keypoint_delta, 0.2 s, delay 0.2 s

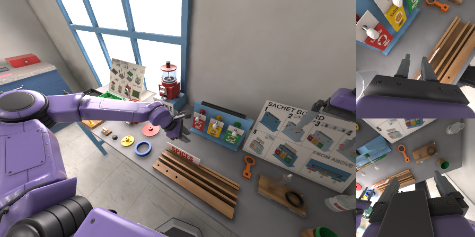R 407 263 209, 0 100 0, 71 0 -70, 94. L 43 461 356, 58 81 10, -9 19 -98, 31. Base. Camera 608, 0 69 72, 100 0 0

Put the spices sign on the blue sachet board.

R500500500 L519523509410523445451541434
